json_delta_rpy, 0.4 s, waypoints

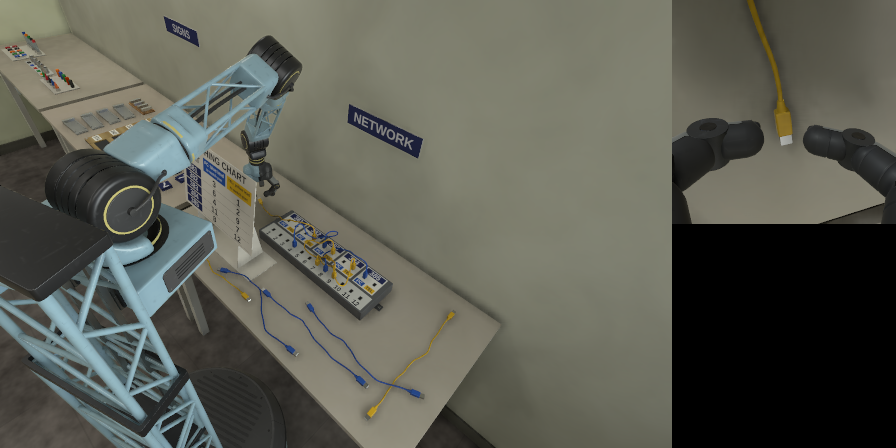R 749 175 48, 2 2 -100, -63 77 0, 27, tips 0 -27 158, 30 125 157, 0 24 160, -30 124 158. Base. Camera -250 -558 1050, 68 26 -69, 41 -91 6

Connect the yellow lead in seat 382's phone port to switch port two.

{"arm": {"position": {"x": 4.8, "y": 4.4, "z": -46.1}, "rotation": {"roll": -0.5, "pitch": 0.7, "yaw": 9.0}, "thumb": {"thumb_x": 0.0, "thumb_y": -0.1, "thumb_z": 0.0}, "index": {"index_x": 0.0, "index_y": 0.7, "index_z": -0.7}, "middle": {"middle_x": 0.0, "middle_y": -0.1, "middle_z": -0.1}, "ring": {"ring_x": 0.0, "ring_y": 2.2, "ring_z": -2.2}}}
